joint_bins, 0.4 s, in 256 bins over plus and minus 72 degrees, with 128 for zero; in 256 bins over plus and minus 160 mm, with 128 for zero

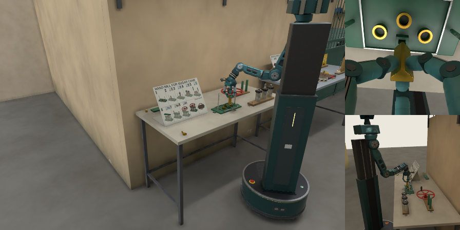R joints -76 12 93 23 -73 144, 142 418 122, -1 -1 -100, 36 -93 1, 12, tips 0 -14 151, 12 7 150, -12 7 150. Torso joints 812. Base. Camera -1749 505 797, 89 19 -41, 19 -98 -3

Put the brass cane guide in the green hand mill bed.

128 128 128 128 129 128 0 128 128 128 128 128 128 128 128 128 128 128 128 128
